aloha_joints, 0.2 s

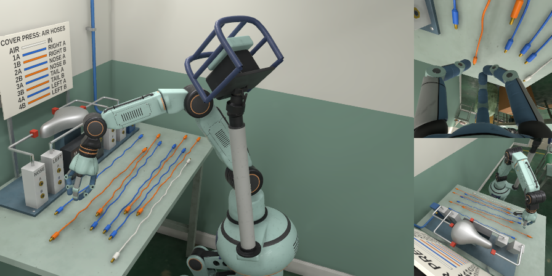R joints -37 18 80 2 57 -131, 465 372 126, 12 28 -95, -97 26 -4, 18, tips 0 -34 146, 8 4 147, -8 4 147. Torso joints 84. Base. Camera -206 1296 919, 23 -87 -44, -95 -30 10
[-0.647, 0.310, 1.392, 0.034, 0.990, -2.286, 0.13, 0.000, -0.034, 0.146, 0.008, 0.004, 0.147, -0.008, 0.004, 0.147, 0.084, 0.000, 0.000, 0.000]

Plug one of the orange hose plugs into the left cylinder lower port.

[-0.652, 0.430, 1.302, 0.115, 0.955, -2.477, 0.12, 0.000, -0.034, 0.146, 0.006, 0.004, 0.147, -0.006, 0.004, 0.147, 0.084, 0.000, 0.000, 0.000]
